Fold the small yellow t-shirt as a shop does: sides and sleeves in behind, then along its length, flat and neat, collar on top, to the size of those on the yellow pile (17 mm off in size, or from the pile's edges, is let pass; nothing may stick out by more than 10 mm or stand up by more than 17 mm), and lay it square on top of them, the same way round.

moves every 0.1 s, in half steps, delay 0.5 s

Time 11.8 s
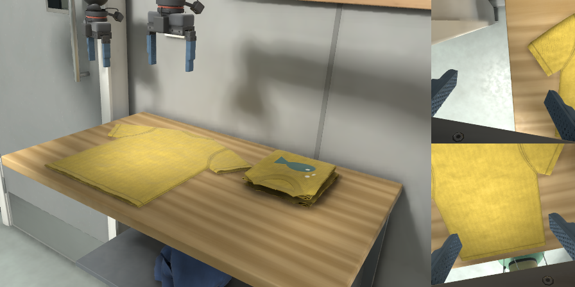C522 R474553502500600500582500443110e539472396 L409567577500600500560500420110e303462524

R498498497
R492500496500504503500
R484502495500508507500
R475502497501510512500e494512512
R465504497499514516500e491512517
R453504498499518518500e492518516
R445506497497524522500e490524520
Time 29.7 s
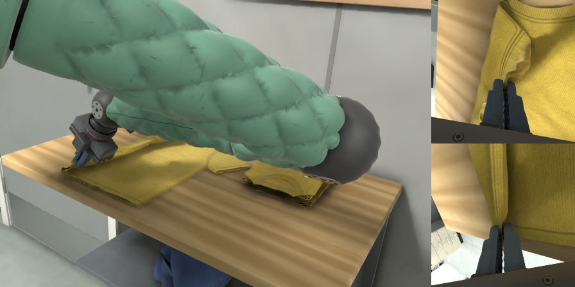C522 R421610475447577535564563456005e540548369 L480599527447577536564564457003e401491506

R498506497 L499526498
L499516498
hold
R497498500
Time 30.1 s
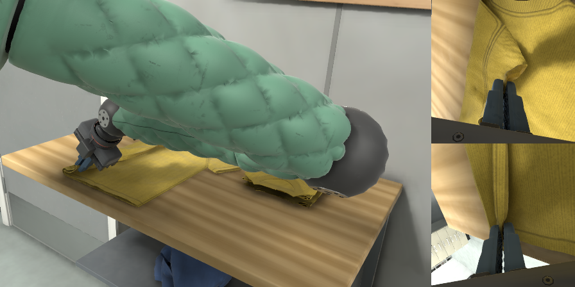C522 R422612474445574538561567458005e540549366 L484608525444574537561567458003e406498502

hold
hold
hold
R496498501 L496498501
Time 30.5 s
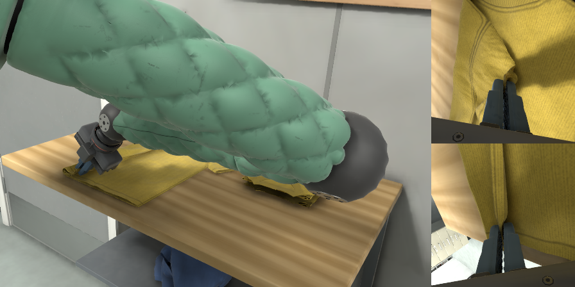C522 R422613474445574538561567458005e540550366 L484612524444574537561567458003e407502501

R494498502 L494498502e513512487
hold
hold
hold
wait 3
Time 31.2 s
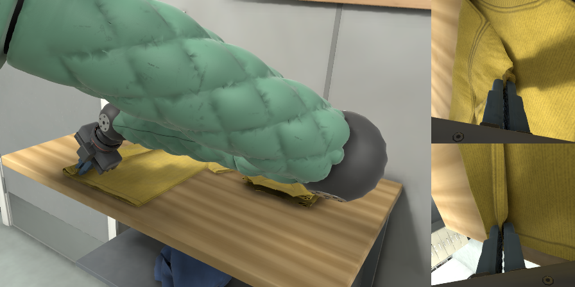C522 R422613474445574538561567458005e539550366 L484613525445574538561567458003e408501501

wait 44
R499498496498500497516 L499496498500500497517
R504496495496500495500 L502494496498500494500
R505494494495500491500 L505494494494500492500
R507494492494500489500 L507494492493500490500
R504496492493500490500 L505494494494500489500
R504496495494500492500 L504494495495500491500
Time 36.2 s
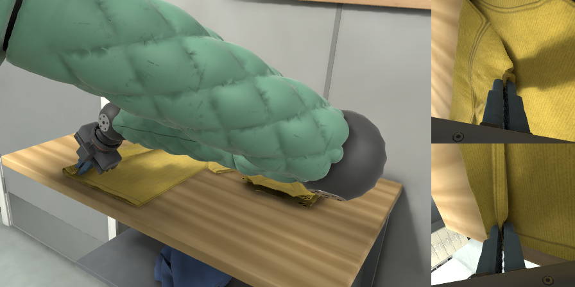C522 R422613474445574538561567458005e539550367 L484613525445574537561567458003e407501501

R500496497
hold
hold
hold
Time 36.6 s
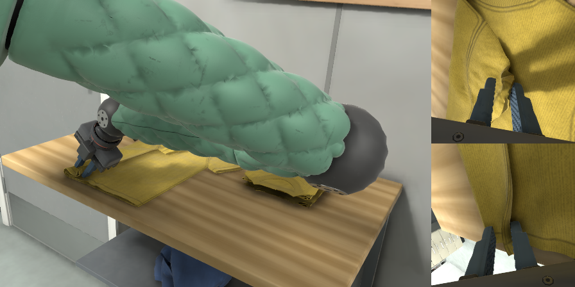C522 R424613473449579535565561455021e540547368 L486612523449579535565562456020e405500503

R504498495494500492500 L504500495493500490500
R510500490489500483500 L510502490484500479500
R511498489486500478500 L511500489483500475500
R513498487487500480500e500472533 L515500486485500477500
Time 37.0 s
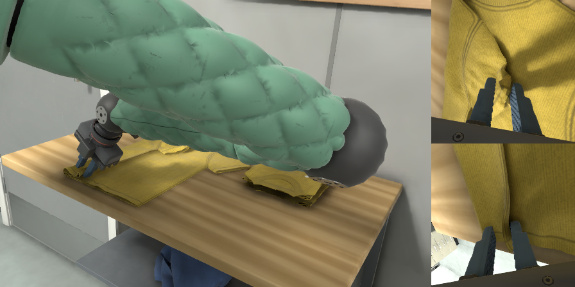C522 R424613473451581533567559454021e540546369 L486612523451581534567559455020e404500503

R517496487488500481500 L521500484486500478500
R521498484487500483500 L525500481487500480500e496518501
R518496484488500484500 L529498478489500483500
R519496483489498483500 L529498478491500485500
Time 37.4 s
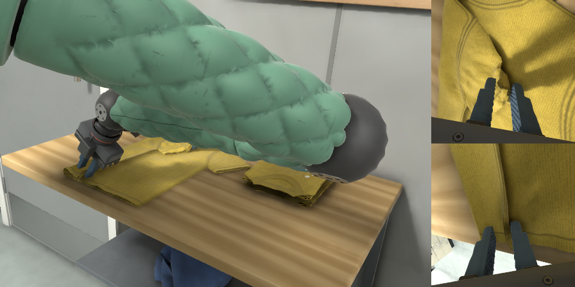C522 R426613471457586529571552452021e540544373 L488612522459587528572550451020e399500507

R522494483489498483500 L523500480489500486500
R524492482489500483500 L518496484488500484500
R527484479487500483500 L510486487489500483500
R529474475487500483500 L506472488489500483500
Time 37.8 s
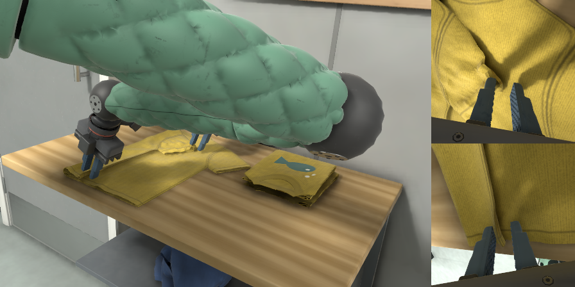C522 R430613469469593521576538447021e540538377 L493613519472594519578534447020e396501509

R535456473488500481500e511452511 L500454490489500483500
R540444470487500480500e514446509 L497438487488500484500
R544432469487500480500e515440506 L495422486489500483500e463478521
R543428467485500481500e516442501 L493420485489500486500e463476521
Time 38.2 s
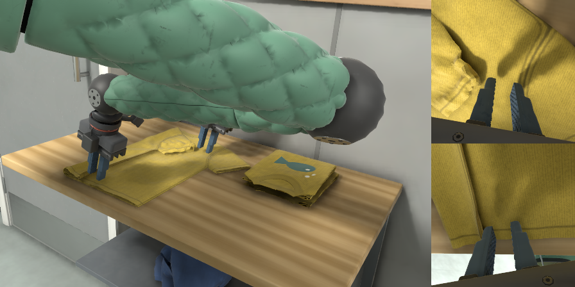C522 R435612465480597514580525445021e541533380 L498613515482598512581521445020e392503511

R529450478e510460500 L493444490493500490500
R508480491496500495500e501490502
Re498502504
hold
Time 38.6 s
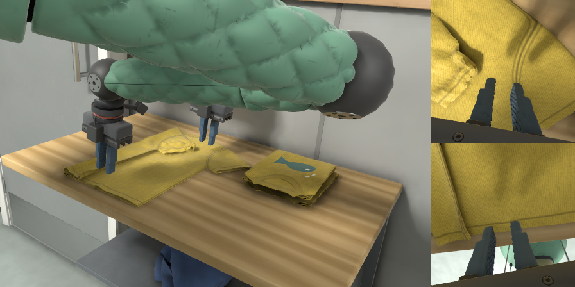C522 R443603459493600505582509444021e544522381 L499603512494600504582507444020e383498516

hold
hold
L496494498
L496494498
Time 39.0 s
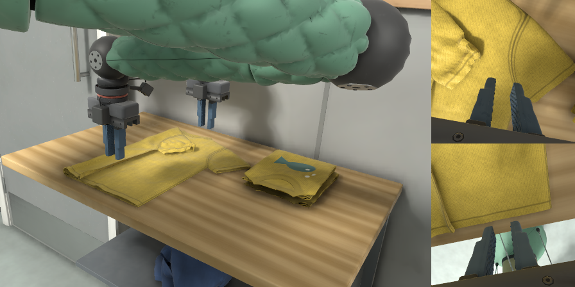C522 R448595456500600500583500444021e546517381 L498594511500600500583500444020e379495518

hold
hold
hold
R523494485500500500515 L473492508500500500516
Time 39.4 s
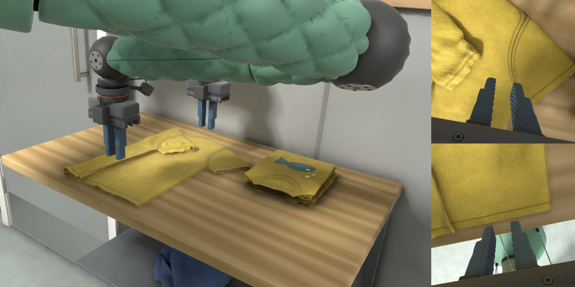C522 R448595456500600500583500444021e546517381 L498595511500600500583500444020e379495518

R548488471 L448486515
R562486465 L431482515
R560486469 L432484504e455494517
R561488474e523480442 L433486498e456492511
R561488478 L437490490e457498513
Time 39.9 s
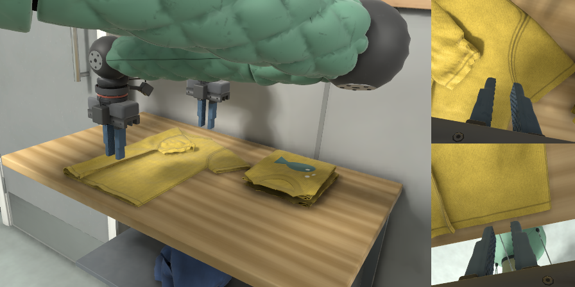C522 R448595456500600500583500444021e547517379 L498594511500600500583500444020e377494519

R561488484 L441490485e463500511
R562494485 L442496477e465500510
R567492489 L440494465
R571492494 L436496453
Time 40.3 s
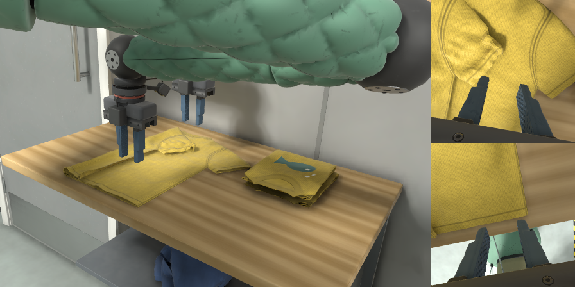C522 R461593449500600500583500444036e553513364 L485592513500600500583500444036e365491523

R579492505 L431498440
R584494514e507486470 L429498434e465500507
R587494524e504486482 L434498430e471498505
R583494532e502488496 L441498429e479500506
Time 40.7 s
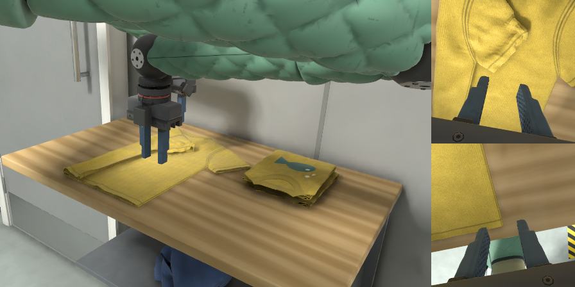C522 R475591446500600500583500444036e557509352 L473591510500600500583500444036e354488526

R574496541 L454502430e491506502
R567496552 L465502428e503508500
R556498563 L480502425e519512498
R552500574 L491504419e536514495
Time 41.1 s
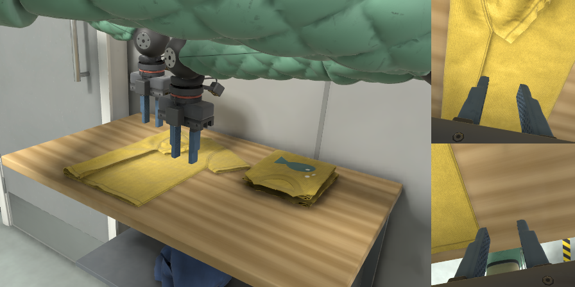C522 R492590447499600500583500444036e559506343 L459590497500600501583500444036e345487528

R549504581 L501508419e548520493
R549504583 L509508420e554520491
R544506580e488512547 L514510426e554522489
R539506574e480516569 L515510431e556522487
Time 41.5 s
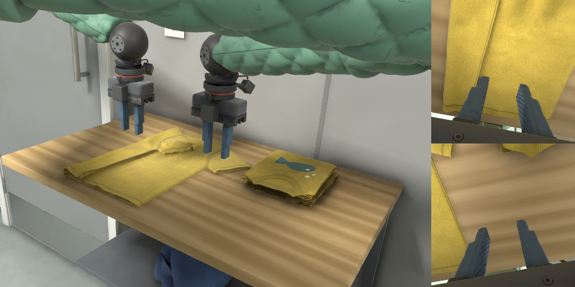C522 R508590457499600500583500444036e558504346 L451591482500600500583500444036e344487528

R530508562e480514563 L518510441e552522485
R520514555e479518561 L520512447e553524484
R513520553503500500500e478524557 L524516449501500502500
R509524551e475528557 L527516454
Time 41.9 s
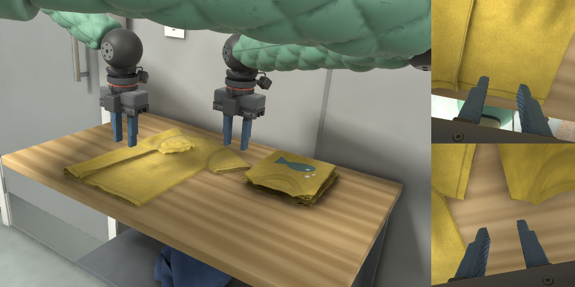C522 R519592474499600500583500444036e556506358 L452593466500600500583501444036e354490526

R503530546502500503500e476528551 L530520457502500503500
R496528538502500503500 L529518462502500503500
R496518521 L519512475
R495504509
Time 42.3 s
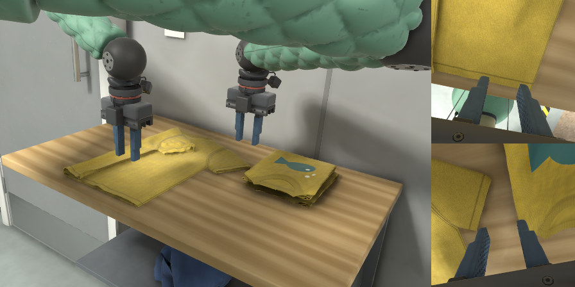C522 R525594487499600500583500444036e553508368 L456596454499600500583501444036e365493523

hold
hold
hold
hold
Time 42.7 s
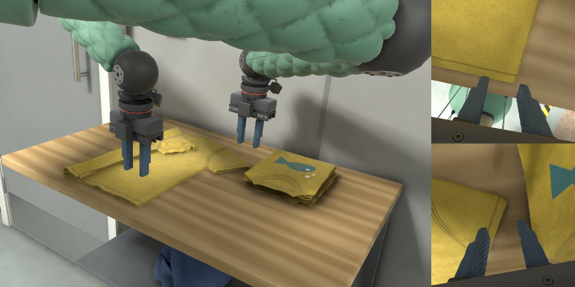C522 R526601496497600501583503444036e549511375 L463601446497600502583504444036e376496519

L500500500
R500496497 L500500500
R499496498 L500498500
hold
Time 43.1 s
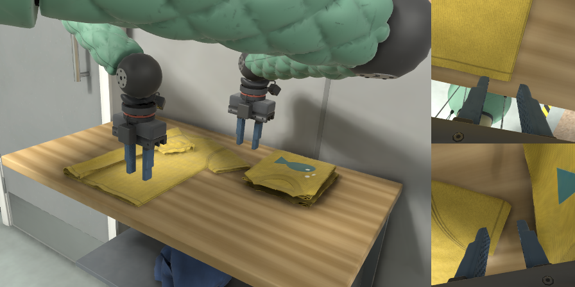C522 R526601496497600502583503444036e549511375 L463601445497600502583504444036e376496519

hold
hold
R497520500 L497520500
R497542500 L497542500
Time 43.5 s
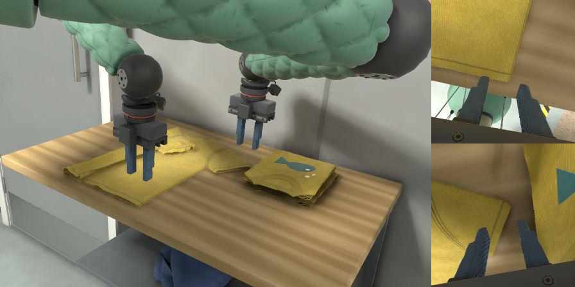C522 R526601496497600502583503444036e550511375 L463601445497600502583504444036e377497519

R497550500 L497552500
R497540500 L498544501e510530493
R496536498 L497538500
R494530499 L497530500
